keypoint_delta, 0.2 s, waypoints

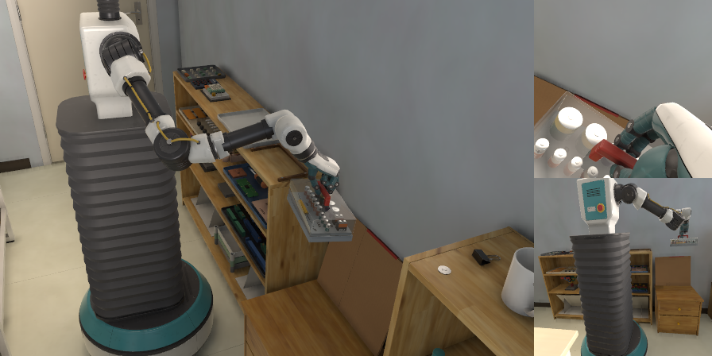R 174 724 1184, -1 100 1, 98 1 20, 2, tips 14 39 123, 24 57 125, 5 54 125, -10 43 56, -22 42 51. Base. Camera 1723, 1 50 86, 100 -3 0

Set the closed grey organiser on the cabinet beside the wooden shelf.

R499495502505499501496499499t503520491i497487494m501489494r500499500l501499501 B513439474
